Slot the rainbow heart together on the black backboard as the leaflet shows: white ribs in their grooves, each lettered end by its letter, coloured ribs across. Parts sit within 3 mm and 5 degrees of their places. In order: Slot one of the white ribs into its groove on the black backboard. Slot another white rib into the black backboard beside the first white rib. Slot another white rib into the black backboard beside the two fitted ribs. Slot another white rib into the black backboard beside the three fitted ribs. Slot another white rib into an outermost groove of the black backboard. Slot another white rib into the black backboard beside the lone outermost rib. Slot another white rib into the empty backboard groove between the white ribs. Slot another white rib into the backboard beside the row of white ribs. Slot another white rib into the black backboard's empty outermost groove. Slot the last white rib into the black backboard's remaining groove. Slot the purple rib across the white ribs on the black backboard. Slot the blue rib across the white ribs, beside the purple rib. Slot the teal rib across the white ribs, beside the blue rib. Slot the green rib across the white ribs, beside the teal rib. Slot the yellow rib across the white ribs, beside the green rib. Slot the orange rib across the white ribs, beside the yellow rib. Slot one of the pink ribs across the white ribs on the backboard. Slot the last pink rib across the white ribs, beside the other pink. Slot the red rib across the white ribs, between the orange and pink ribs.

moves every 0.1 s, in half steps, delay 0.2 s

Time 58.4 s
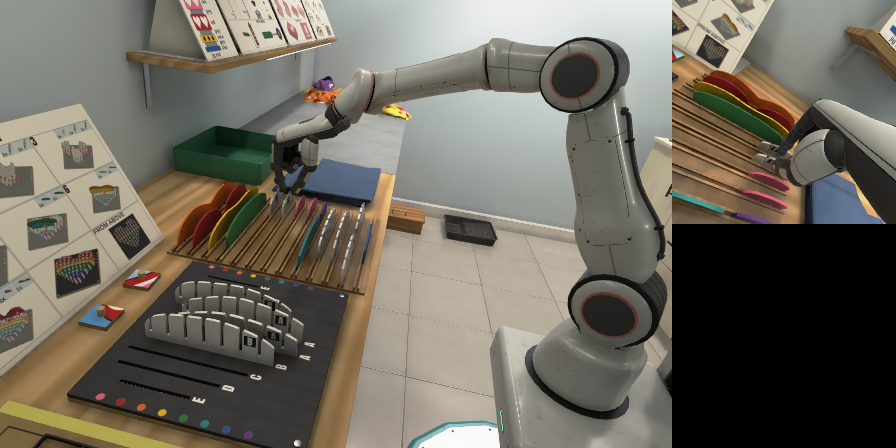C528 R483598484491600502404491526000t521551677i522582679m509562605r486557594l469556584e596512411

R502526499t500503500i500496500
R502518499t500505500i501494500
R503506500i501493500
Rt500505500i501494499
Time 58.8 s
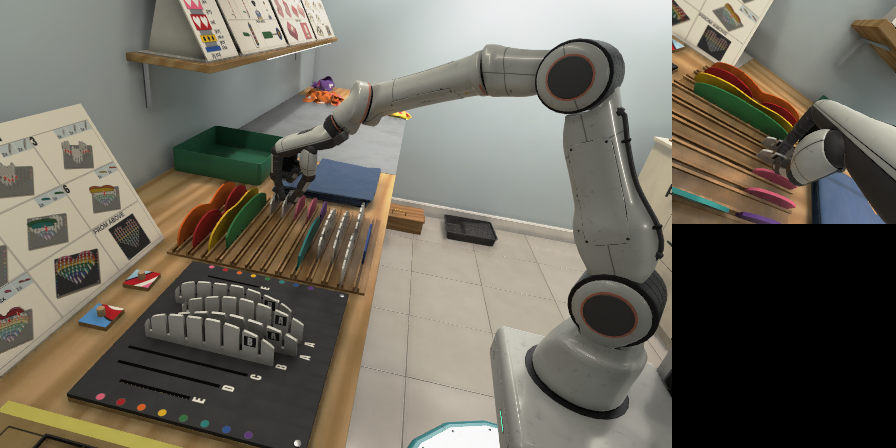C528 R483605484491600503404491526000t521553677i523580679m509562605r486557594l469556584e595512412

Rt501503499i501495498
Rt501509497i502490496m500500496r500501497l501500498
Rt501514494i502485494m500499495r500500496l501501496
Rt501515494i502485494r500500496
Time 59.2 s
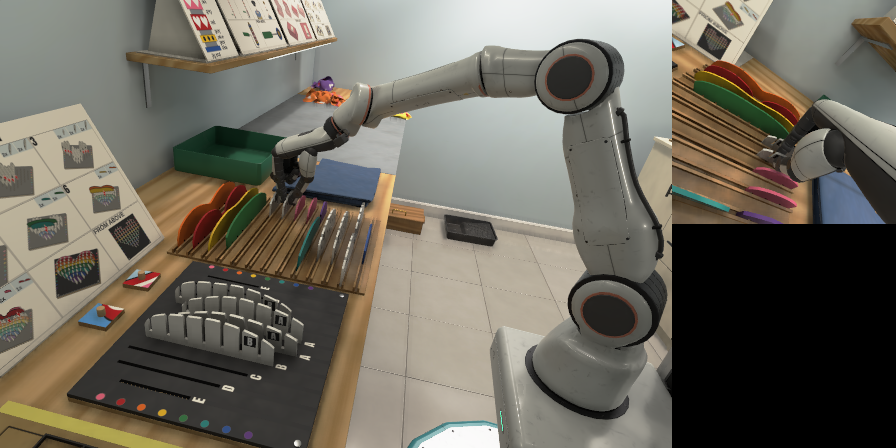C528 R483605484491600503404490526000t521555677i523577679m509562606r486557594l469556584e594512412

Ri503485495m500500495r500500496l501501496
Rt502515495m500500495r500500496l501501497
Rr500501496l500501497
Ri502485494m500500496r500501496l500501497
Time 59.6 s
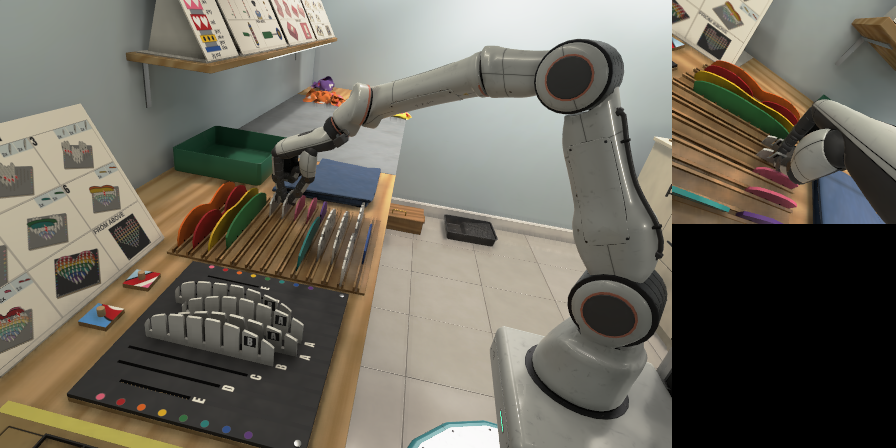C528 R483606484491600503404490526000t521556676i523576678m509561600r486557589l470557580e594512412

R502482499m500500496r499501496l500501497
R502454499
R502424499500498500500m500501496r499501497l500501497
R502404499
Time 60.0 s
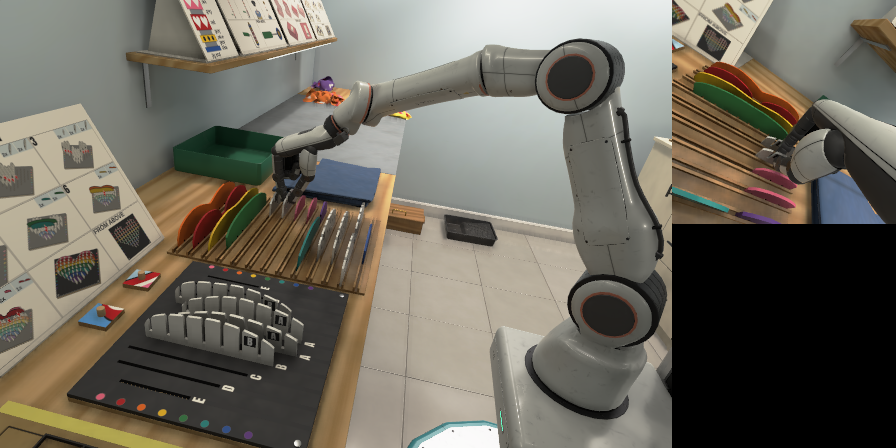C528 R483605484491600503404491526000t522556676i524575678m509561594r486558584l470558576e595512412

R496408475500490500500m500502498r500502498
R490432437500476500500
R485460408499468498500
R484478397499466498500m500501499r500502499
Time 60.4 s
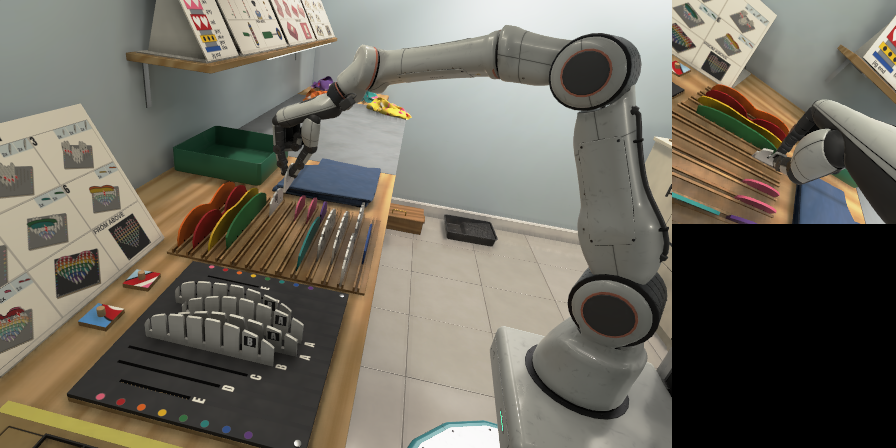C528 R482585480490599503403490520000t522556676i524575678m509563590r486559580l469559573e598510409

R483490392497466500500
R484496394497466500500
R483498392497466500500
R483498392497466500500
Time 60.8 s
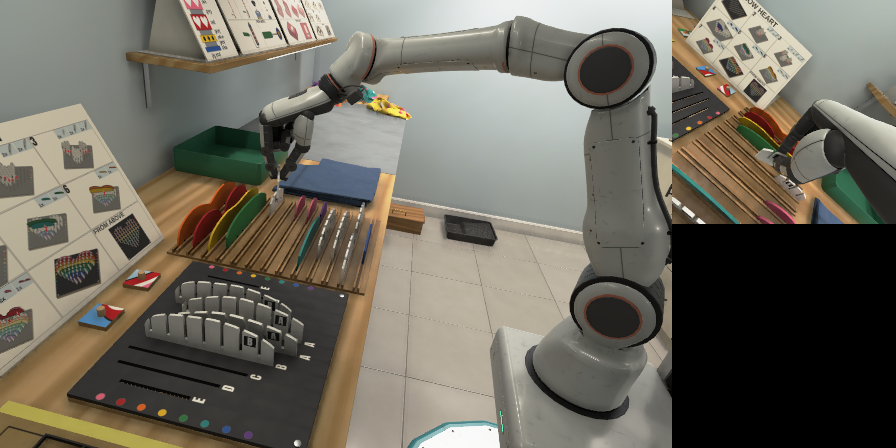C528 R478581458491600501401491495000t522556676i524575678m509564589r486561580l469559573e599508404

R482500395497468500500
R484500394497468500500
R483500392497466500500
R483498392498466501500
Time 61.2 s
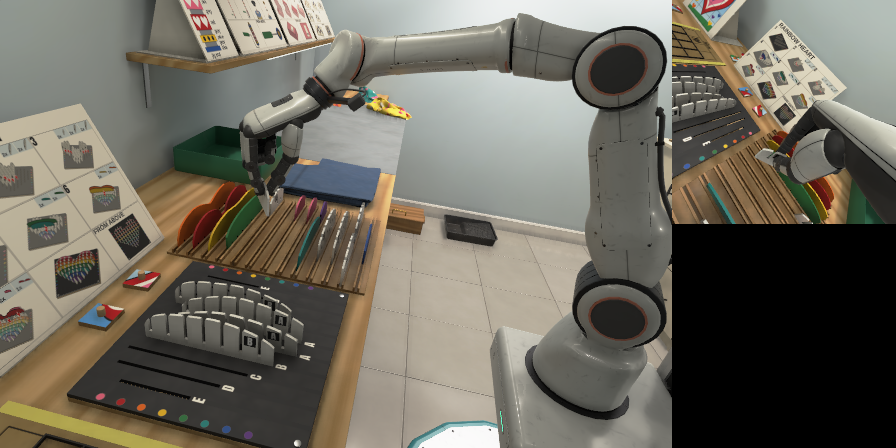C528 R474581435491600499405491471000t522556676i524575678m509564589r486561580l469559573e599507399

R483500392498466501500
R483498392497466500500
R482498395497466500500
R482500395497468500500
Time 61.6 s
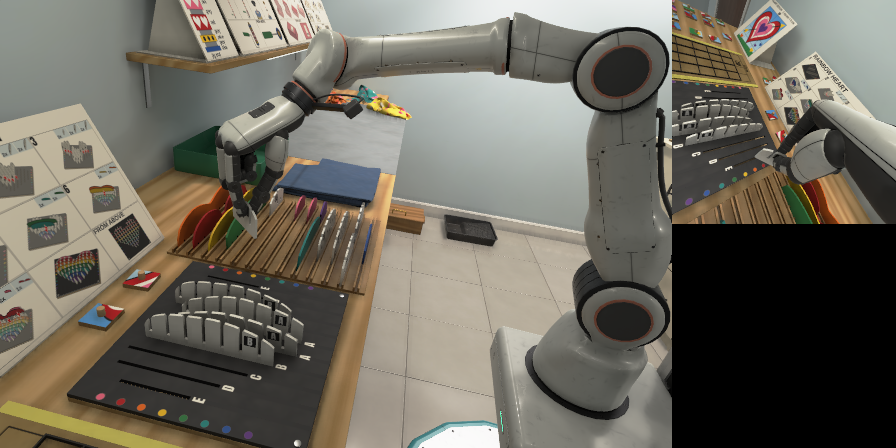C528 R470581411492600497415492448000t522556676i524575678m509564589r486561580l469559573e596507396

R484500394497468500500
R484500394497466500500
R483500392498466501500
R481500393498468501500
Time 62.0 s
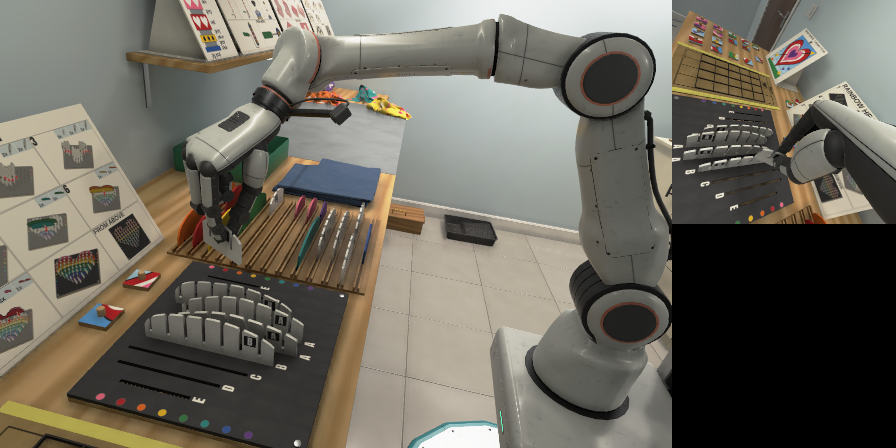C528 R466581388494600495430492429000t522556676i524575678m509564589r486561580l469559573e590510393

R482500395496468501500
R484502397496468501500
R484508397497468500500
R482514395497468500500
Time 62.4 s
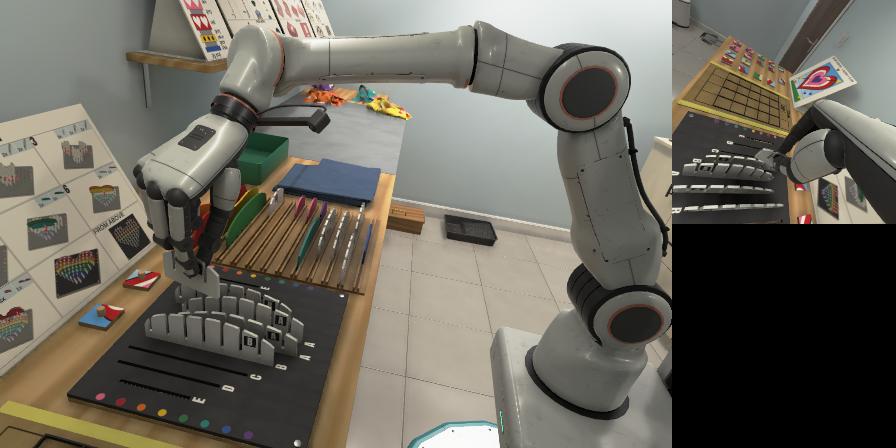C528 R462581364495600494450492414000t522556676i524575678m509564589r486561580l469559573e581514389

R486536420498472501500
R492562450498480501500
R499568478496490501500
R501554494
